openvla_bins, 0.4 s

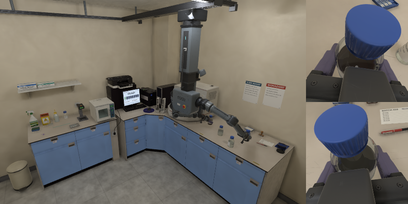R 1173 435 2100, 57 24 79, 76 22 -61, 72. L 872 292 2521, 87 47 15, -2 35 -94, 73. Base. Camera 2124, 0 -94 -35

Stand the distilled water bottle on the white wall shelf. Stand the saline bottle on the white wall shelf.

120 54 115 128 111 121 169 126 66 110 128 130 128 172 128 128 128
